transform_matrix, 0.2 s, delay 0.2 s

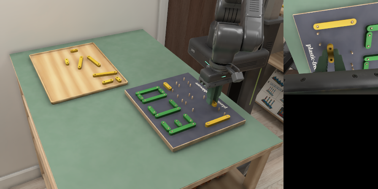R 393 404 66, 0 -1 -100, 100 6 0, 13. Base. Camera 932 1029 654, -33 -74 -59, -92 39 3
matrix: -0.056 0.998 0.004 0.393 0.998 0.056 -0.009 0.404 -0.009 0.003 -1.000 0.066; gripper: 0.013
base: 0.000 0.000 0.000

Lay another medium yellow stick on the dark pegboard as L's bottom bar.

matrix: -0.095 0.995 0.004 0.364 0.995 0.095 -0.005 0.429 -0.005 0.003 -1.000 0.054; gripper: 0.000
